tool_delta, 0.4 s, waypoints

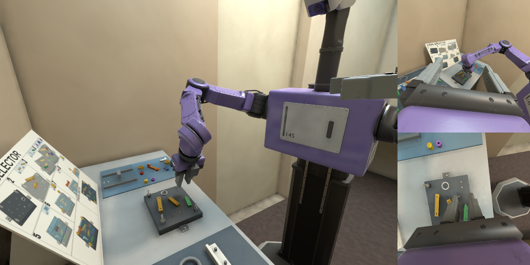R -61 350 558, -22 91 36, 86 0 52, 24. L 232 27 308, -89 9 45, 45 3 89, 94. Base. Camera 429, -1 31 95, 100 2 0

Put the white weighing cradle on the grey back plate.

R600515545525500446500 L500500501500500500500 B500500500
